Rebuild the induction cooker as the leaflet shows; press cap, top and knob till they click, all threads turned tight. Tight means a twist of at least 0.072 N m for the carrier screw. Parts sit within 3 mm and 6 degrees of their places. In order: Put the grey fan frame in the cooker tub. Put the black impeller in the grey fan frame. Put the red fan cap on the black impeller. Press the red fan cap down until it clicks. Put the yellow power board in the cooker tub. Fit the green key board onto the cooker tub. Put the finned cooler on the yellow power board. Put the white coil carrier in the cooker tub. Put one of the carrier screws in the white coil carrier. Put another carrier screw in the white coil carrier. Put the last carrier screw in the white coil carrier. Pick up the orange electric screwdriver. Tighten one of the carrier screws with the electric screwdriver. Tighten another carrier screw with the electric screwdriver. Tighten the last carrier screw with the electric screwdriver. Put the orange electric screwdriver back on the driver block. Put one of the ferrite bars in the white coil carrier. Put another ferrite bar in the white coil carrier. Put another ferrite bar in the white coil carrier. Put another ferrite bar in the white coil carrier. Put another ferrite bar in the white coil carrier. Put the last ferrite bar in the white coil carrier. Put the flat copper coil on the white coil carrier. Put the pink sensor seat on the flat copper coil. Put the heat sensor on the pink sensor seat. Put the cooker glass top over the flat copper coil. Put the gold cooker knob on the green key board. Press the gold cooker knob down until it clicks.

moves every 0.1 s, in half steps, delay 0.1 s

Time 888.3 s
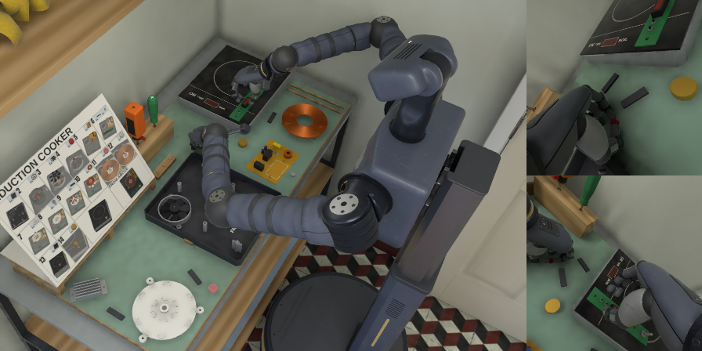C552 R515821578500600500407500537024t515527625i523567625m507567626r490540566l478539559e613764597 L486854550500600500540500408001t518465606i519442608m506456567r490460559l479461554e502787449

L499454494m500499497l500499498
L491436477
L483432454500498500500t500495498r500499499l500499499
L474450427e462472427
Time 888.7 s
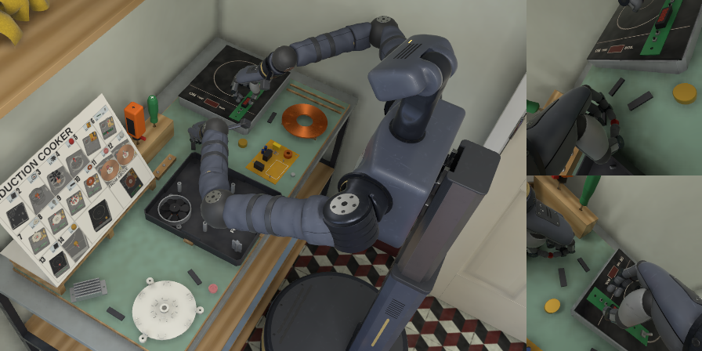C552 R515821578500600500407500537024t515527625i523567625m507567626r490540566l478539559e613764597 L486846548500600500540500408001t518465606i518442608m506456563r490459557l479460552e499784446

L468474408498498500500
L464492397498498498500r499499499l500499500
L464498395500498498500
L464500395500496498500
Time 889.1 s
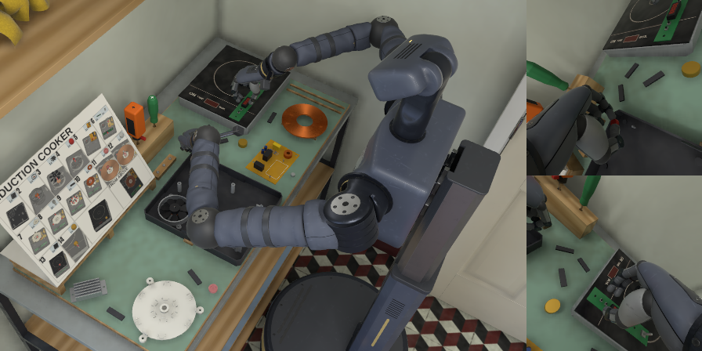C552 R515821578500600500407500537024t515527625i523567625m507567626r490540566l478539559e613763597 L479839530499600500541500409001t518465606i518442608m506455563r490458556l478459551e492780428

L464500397e495484403
L464500397498498500500e499478407
L464500397500498500500e504478410
L465504403500498500500e510480417
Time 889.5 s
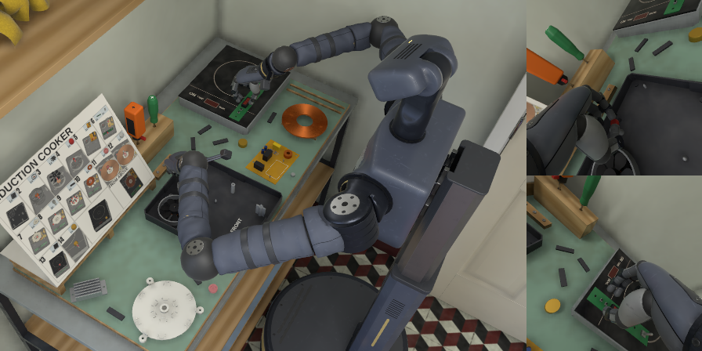C552 R515821578500600500407500537024t515527625i523567625m507567626r490540566l478539559e613764597 L472839507500600500543500410001t518465606i518442608m506455563r490458556l478458551e491777406

L470508414500498500500
L480520443
L491530473
L497524494
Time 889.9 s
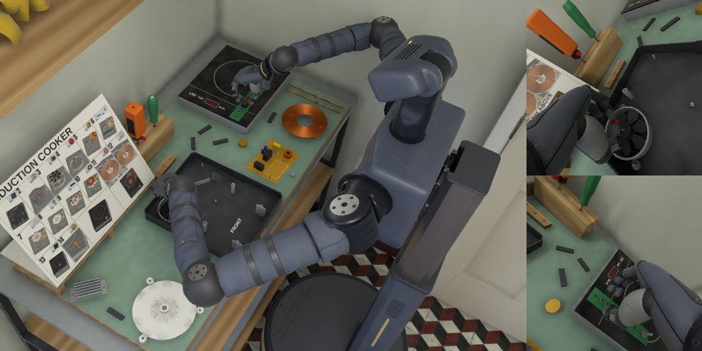C552 R515821578500600500407500537024t515527625i523567625m507567626r490540566l478539559e613764597 L466841490499600501545501411001t518465606i518442608m506455563r490458556l478458551e494774392

L498508500498498500500
hold
L502500500500500500500
hold
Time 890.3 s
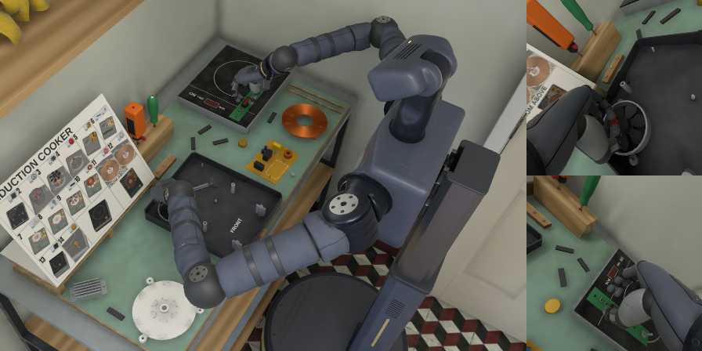C552 R515821578500600500407500537024t515527625i523567625m507567626r490540566l478539559e613764597 L465844489500600500545500411001t518465606i518442608m506455563r490458556l478458551e494775392

hold
hold
L500504500
L500508502
L500512502
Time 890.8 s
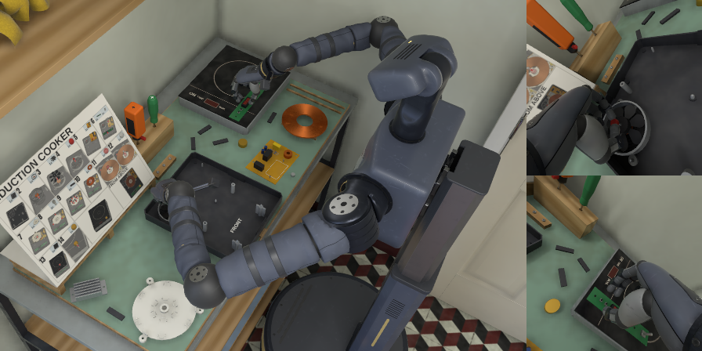C552 R515821578500600500407500537024t515527625i523567625m507567626r490540566l478539559e613764597 L465844489500600500545500411001t518465606i518442608m506455563r490458556l478458551e494775392

L500512500
L500512498
L500512500
L500508500
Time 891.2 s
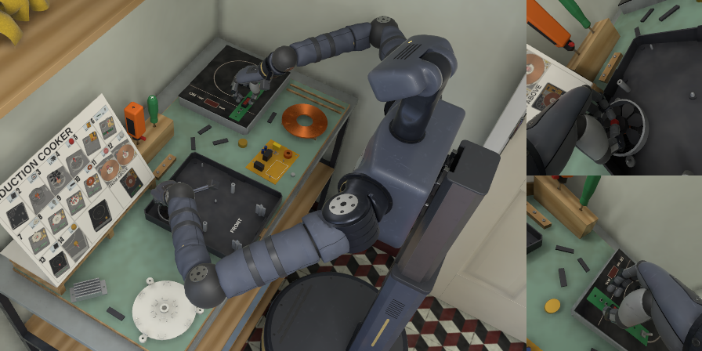C552 R515821578500600500407500537024t515527625i523567625m507567626r490540566l478539559e613764597 L465847489500600500545500411001t518465606i518442608m506455563r490458556l478458551e494776392

hold
hold
L500508500t501494498i502507496
L500512500t501489495i502512493m500500501r500500501
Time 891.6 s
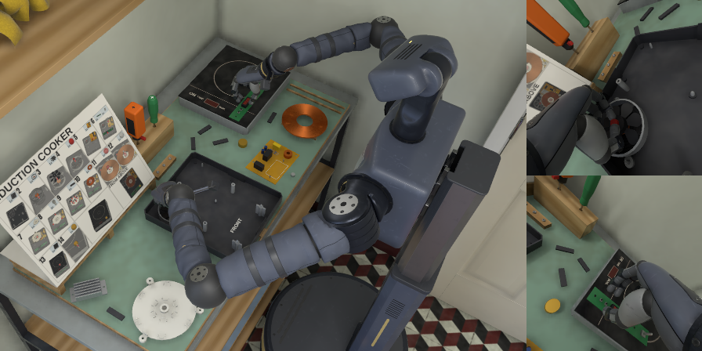C552 R515821578500600500407500537024t515527625i523567625m507567626r490540566l478539559e613764597 L465847489500600500545500411001t518465606i518442608m506455563r490458556l478458551e495777393

L500516500t502486493i503514491
L500518498t502485493r500499500
Li503514492m500499499
Lt502486494
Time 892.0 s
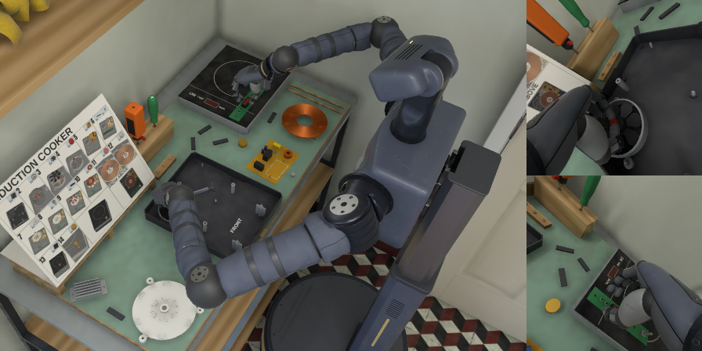C552 R515821578500600500407500537024t515527625i523567625m507567626r490540566l478539559e613764597 L465848489499600501545501411001t518465605i519443606m506456564r490458557l478458551e495777393

L500510498r500500499
L500504498
L500502498
hold
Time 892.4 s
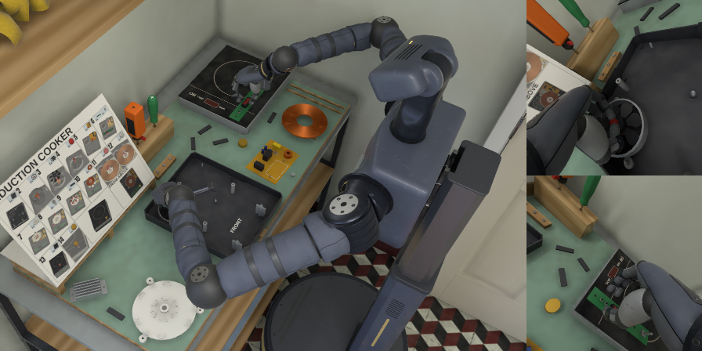C552 R515821578500600500407500537024t515527625i523567625m507567626r490540566l478539559e613764597 L465848489500600501545501411001t518465605i519443607m506455563r490457556l478458551e495777393

hold
L500500500500500500500
hold
hold
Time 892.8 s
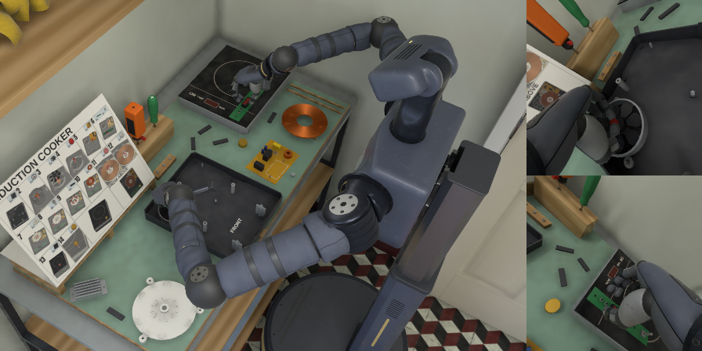C552 R515821578500600500407500537024t515527625i523567625m507567626r490540566l478539559e613764597 L465848489500600501545501411001t518465605i519443607m506455563r490457556l478458551e495777393

hold
L500500500
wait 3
Lt501487494
Lt500494497i501507496
Lt500501500i500501500
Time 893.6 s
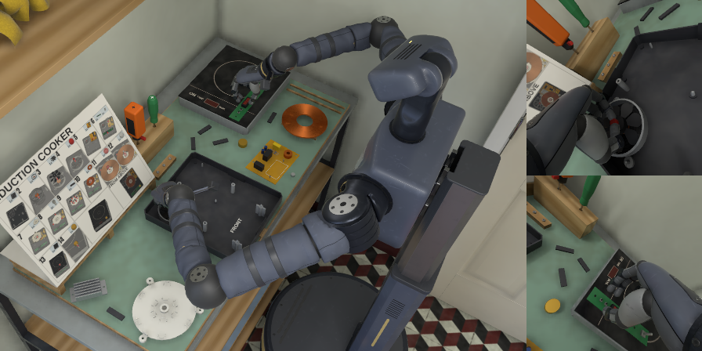C552 R515821578500600500407500537024t515527625i523567625m507567626r490540566l478539559e613764597 L465848489500600501545501411001t518465605i518443607m506455563r490457556l478458551e495777393

Lt500502500i500499500
Lt501503500i500497500
Lt500504500i499496500
Lt500506502i499493500m500501503r500501502l500501501
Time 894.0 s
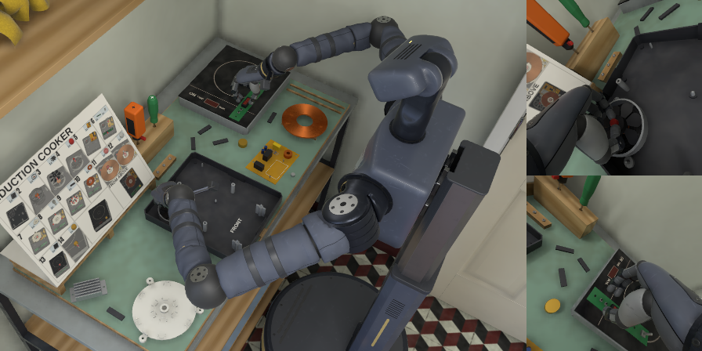C552 R515821578500600500407500537024t515527625i523567625m507567626r490540566l478539559e613764597 L465848489500600501545501411004t518467605i518441608m506455563r490457556l478458551e495777393

Lt499503501m500502507r500503504l501503503
Li499496500m500502507r500502506l501502505
Lm500501507r500501504l500501503
Lm500500505l500500502
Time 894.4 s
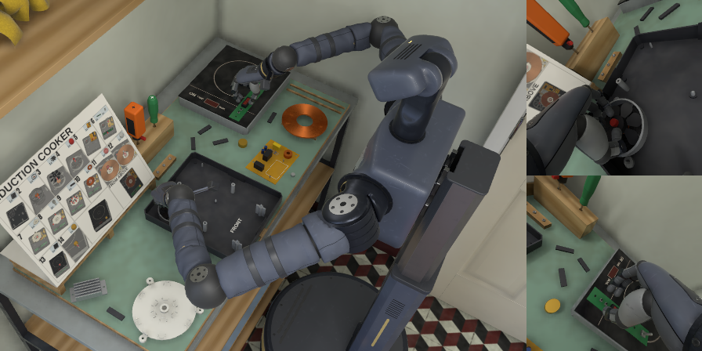C552 R515821578500600500407500537024t515527625i523567625m507567626r490540566l478539559e613764597 L465848489500600500545501411011t517472607i517434608m506457569r490460560l479461554e495777393

L500496500r500500502l500500502
L502488498r500500502l501500502
L502482498i500501500r500500502
L502480500r500500502l501500502
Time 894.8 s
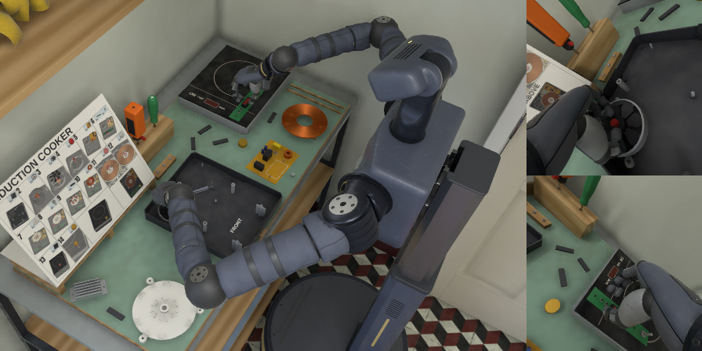C552 R515821578500600500407500537024t515527625i523567625m507567626r490540566l478539559e613764597 L465847489500600500545500411011t517472606i517434608m506457574r490460563l478461557e495777392

L500484500r500500502
hold
hold
Lt500499500i500501500
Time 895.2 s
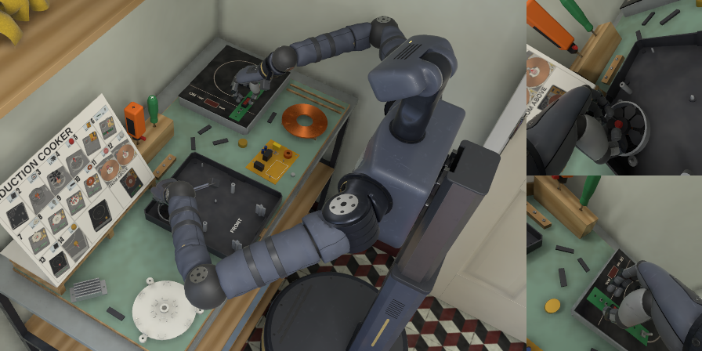C552 R515821578500600500407500537024t515527625i523567625m507567626r490540566l478539559e613764597 L466844489500600500545501411011t517472606i517434608m506457574r490460566l479461559e494776391

Lt500495500i500505500
hold
Li501505500
Li501505500
Lt500499500i501505500
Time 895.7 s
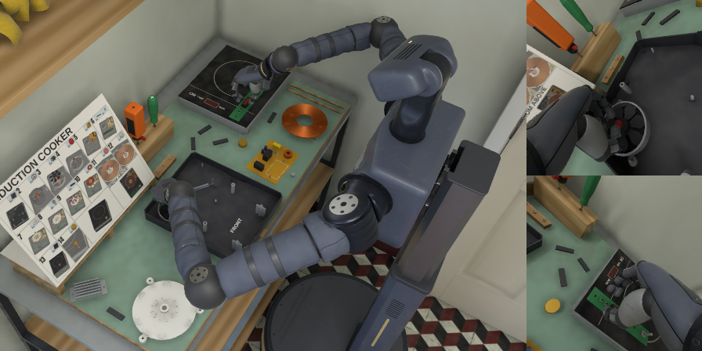C552 R515821578500600500407500537024t515527625i523567625m507567626r490540566l478539559e613764597 L466844489500600500545501411004t517467607i518439608m506457574r490460566l479461559e494776392

Lt500498500i500505500
Lt500497500i500505500
Lt500497500i500505500
Lt500497500
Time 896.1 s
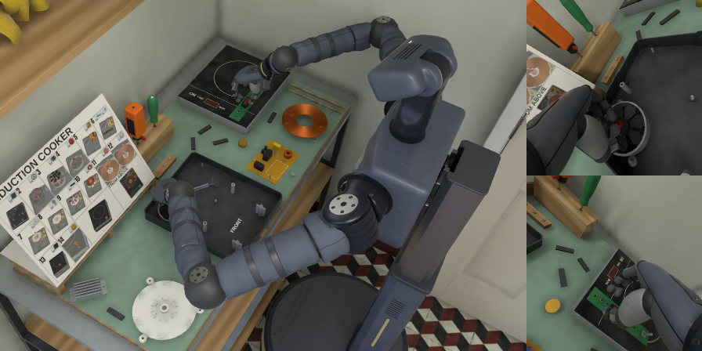C552 R515821578500600500407500537024t515527625i523567625m507567626r490540566l478539559e613764597 L466844489500600500545501411000t517465607i519445608m506457574r490460566l479461559e494776392

Lt500497500
L500504500t500496500
L500510500t500495499i500501499
L500516500t500500499
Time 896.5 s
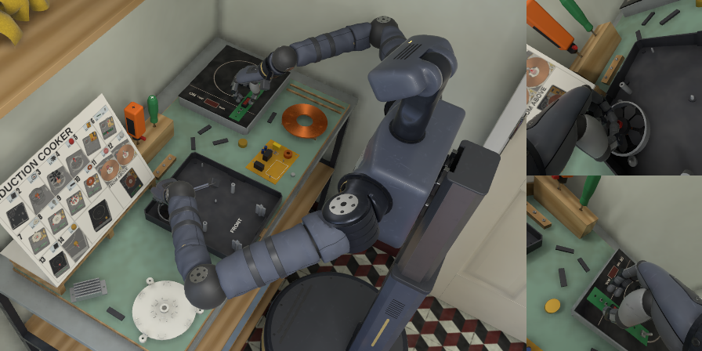C552 R515821578500600500407500537024t515527625i523567625m507567626r490540566l478539559e613764597 L466844489500600501545501411000t517462607i519448608m506457574r490460566l479461559e494776392

L500516500t501498498i501504498m500500499r500500499l500500499
L500514498498500500500m500500497r500500497l500500498
Lt502491495i502509495
Lt502484491i503515490m500500497r500500497l501500497
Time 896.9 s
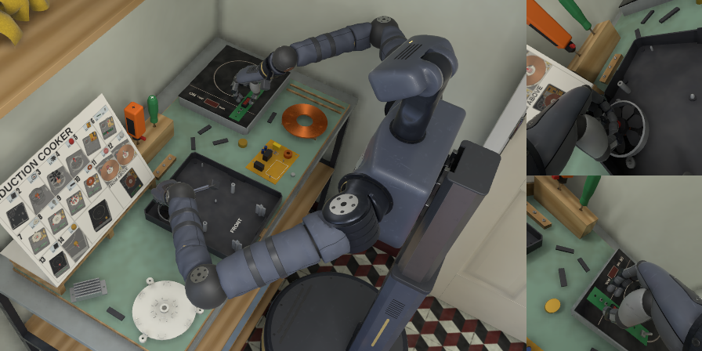C552 R515821578500600500407500537024t515527625i523567625m507567626r490540566l478539559e613764597 L466846489500600501545501411000t517460605i520449607m506457572r490460564l479461558e495777392

Lt503482488i504516488m500500497r500500497
Lm500500497l501499498
Lm500500497r500500497l500499498
Lm500500497l500500498
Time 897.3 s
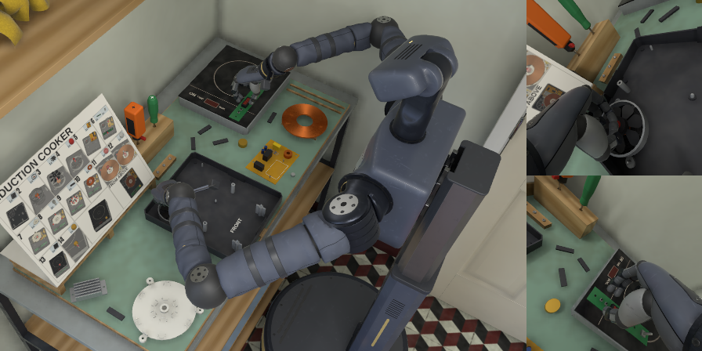C552 R515821578500600500407500537024t515527625i523567625m507567626r490540566l478539559e613764597 L466846489500600500545500411000t517460605i520450606m507457569r490460561l479461555e495777392

L500504498m500500497r500499497l500500498
L500496498m500500497l500499498
L500488498m500499498r500499498
L500480498r500499498l500499499
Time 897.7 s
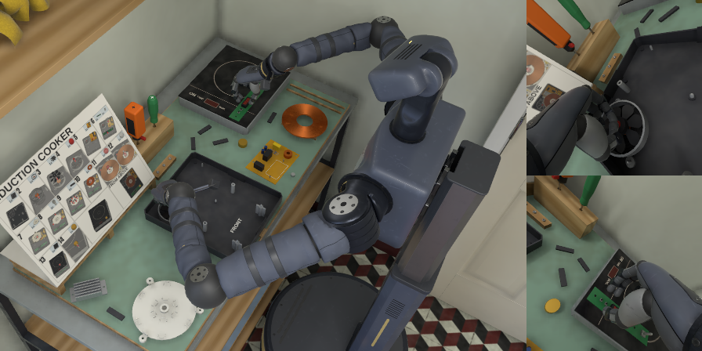C552 R515821578500600500407500537024t515527625i523567625m507567626r490540566l478539559e613764597 L466846489500600500545500411000t517460605i520450607m507457565r490459558l479460553e495777392

L500484500t503482488m500499499l500499499
L502492500r499499499l500499499
Lr499499499
hold
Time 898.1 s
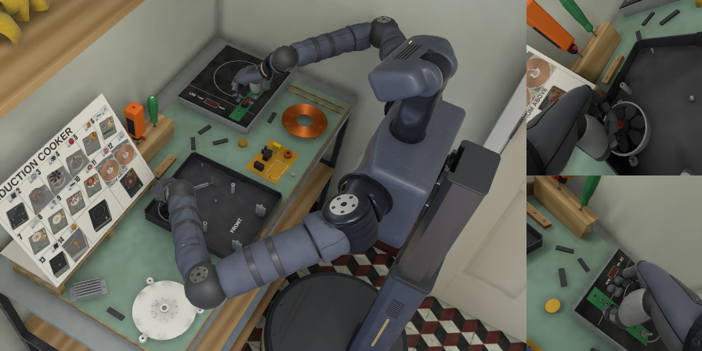C552 R515821578500600500407500537024t515527625i523567625m507567626r490540566l478539559e613764597 L466843489500600500545500411000t517460606i519450607m507455563r490458556l478459551e494776392

Ri500499500 Lr500499500
R503502492500492500500t500492500i500508500m500508500 L499490492500496500500t502484490i503514490m500499498r500499499l500499499
R509506479500478500500t500483500i500516500m500517500 L498472482500492500500t502489493i502510493m500499497r500499498l500499498
R516510464500462500500t500476500i500523500m500523500 L495460455500482500500t501494496i501505496
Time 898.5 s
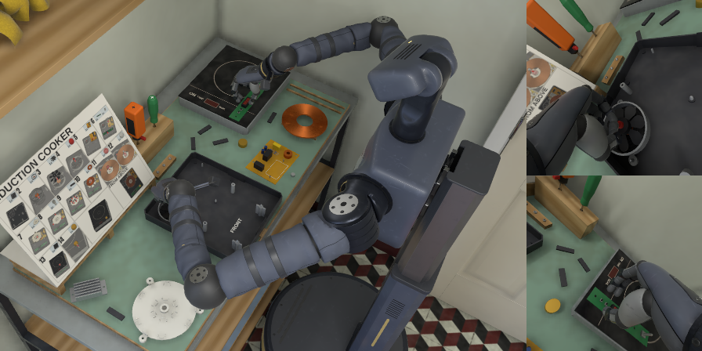C552 R515822578500600500406500535027t515526625i523568626m507568626r490540566l478539559e613764597 L466842489500600500546500411000t517460606i519450607m507455562r490457556l478458551e495775391

R524514450500450500500t500476500i500523500m500522500 L495462423500472500500t500499499i500501499m500499498r500499498l500499498
R527516443498444500500t500485499 L493466403500464500500t500500499i501500500m500500502r500500501l501501501
R525516441498440500500t500493499 L492466398500460500500m500501504r500501503l501502503
R525516442500440500500 L491464400500460500500m500502506r500502505l501502504
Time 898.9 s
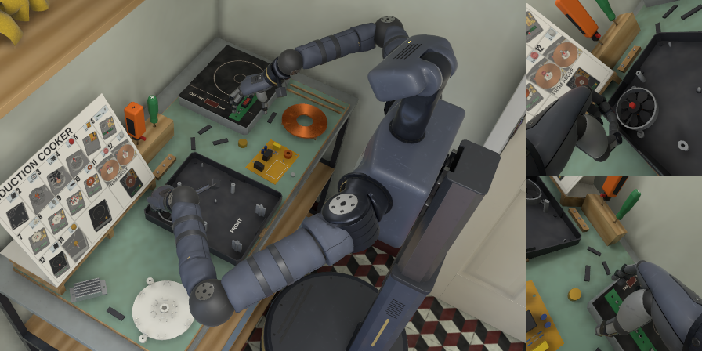C552 R519824568500600500400500502082t515498625i524596626m507595626r490540566l478539559e617763597 L465835474500600500562500421000t517461606i520449607m507454560r490456554l478457549e499771378

R525516444500440500500 L491466400500460498500r500501504l501501504e538456432
R525516444498440500500 L491464400500460498500m500501503r500501503
R525516442498440500500 L491464400498460500500m500500502
R525518442500440500500e482506498 L491466400498462500500
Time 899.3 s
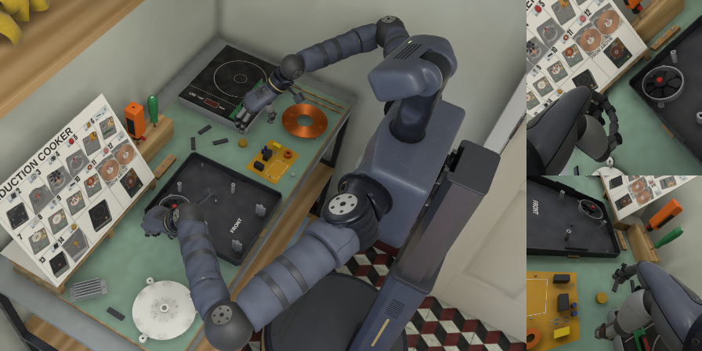C552 R524828556500600500409500459085t515496624i523598626m507597626r490540566l478539559e617763597 L463827453500600501582501443000t517461605i520449607m507456566r490458559l479459554e508762363

R525516442500440500500e476506497 L492466398498462500500i499501499l500500501
R522520452500448500500e476512495 L491468402500462500500m500500501
R517528462500460500500e477518493 L493472409500464500500r500500501
R511532477500474500500e485518494 L494490431498472498500
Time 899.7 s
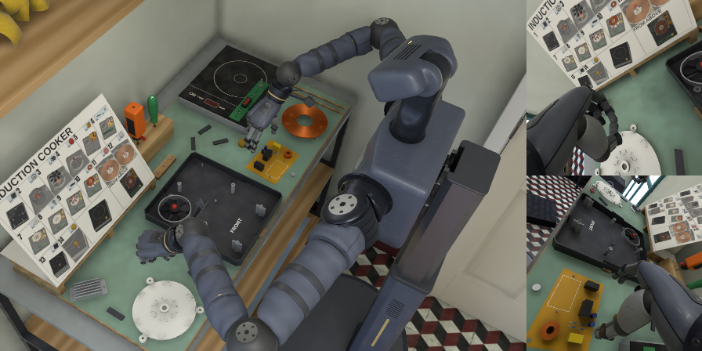C552 R529832544500600500434500425085t515496624i523598626m507597626r490540566l478539559e613765597 L461819431499600500595501469000t517461605i519449607m507456568r490459560l478459555e519753352

R506532487498486500500e489516495 L496514461498484498500
R503530494498494500500e493514495 L500524486
R500530498500496500500e496510498 Lt501498500
R502520500
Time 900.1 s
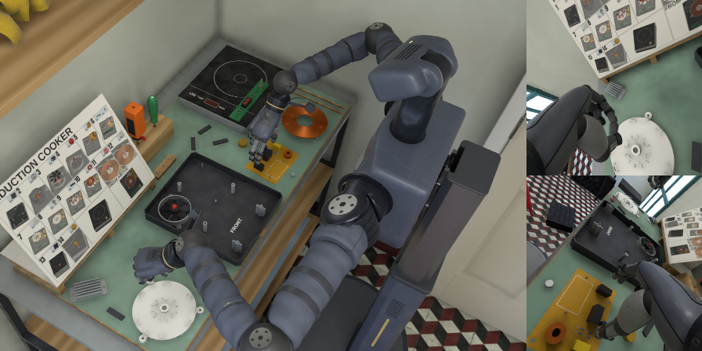C552 R531838541500600500444500417085t515496624i523598626m507597626r490540566l478539559e611769595 L461820421500600500598500482000t517461605i519449607m507456568r490459561l478459555e523750348

R502510500 L500500500
hold
hold
R500502500
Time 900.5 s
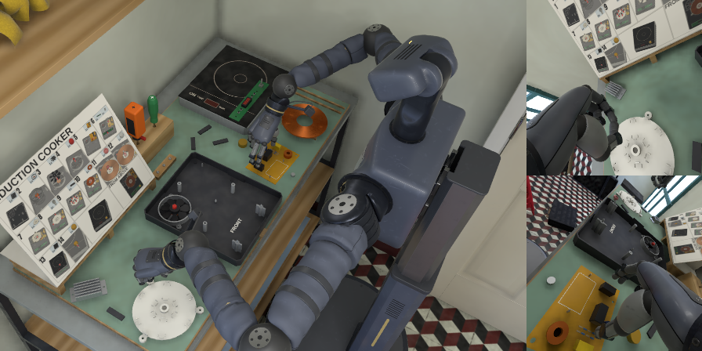C552 R531841541500600500445500417085t515496624i523598626m507597626r490540566l478539559e610770595 L461821421500600500598500482000t518461606i519449607m507456568r490459561l478459555e523751349

R500512500
R502522498
R502528498500502500500
R502528498
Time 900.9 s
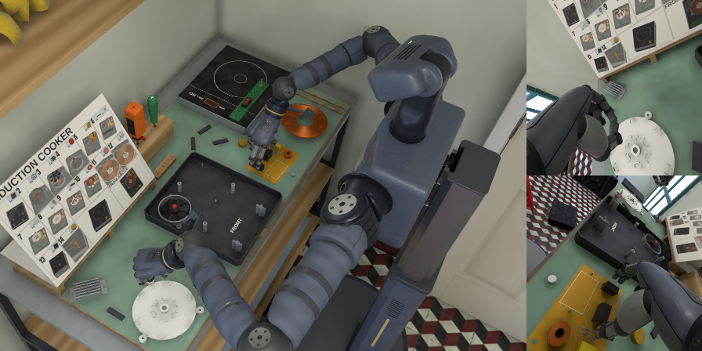C552 R531844540500600500445500417085t515496624i523598626m507597626r490540566l478539559e610771595 L461821421500600500598500482000t518461606i519449607m507456568r490459561l478459555e523751349

R500518498
hold
hold
Rt500504500i500497500m500497500
Rt500505500i500496500m500496500
